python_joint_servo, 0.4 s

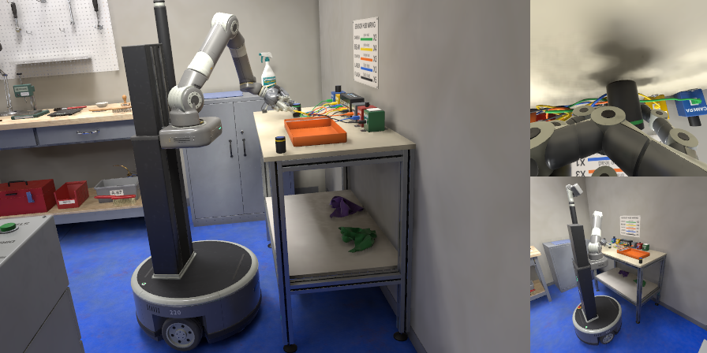R joints -54 37 21 108 -116 72 37, 466 519 906, 85 10 -51, 0 98 18, 38, tips 0 -23 168, 30 -51 59, 0 38 183, -30 -53 56. Torso joints 661. Base. Camera 694 -1805 1274, -17 94 -30, 99 15 -8
arm.servo_j([-0.935, 0.646, 0.374, 1.891, -2.032, 1.251, 0.654])
arm.gripper.move(0.038)
arm.move_thumb(0.000, -0.023, 0.168)
arm.move_index(0.030, -0.051, 0.059)
arm.move_middle(0.000, 0.038, 0.183)
arm.move_ring(-0.030, -0.053, 0.056)
torso.move(0.661)
base.move(0.000, 0.000, 0.000)

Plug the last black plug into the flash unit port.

arm.servo_j([-0.935, 0.647, 0.373, 1.890, -2.032, 1.251, 0.653])
arm.gripper.move(0.065)
arm.move_thumb(0.000, -0.042, 0.168)
arm.move_index(0.030, -0.049, 0.055)
arm.move_middle(0.000, 0.048, 0.181)
arm.move_ring(-0.030, -0.050, 0.051)
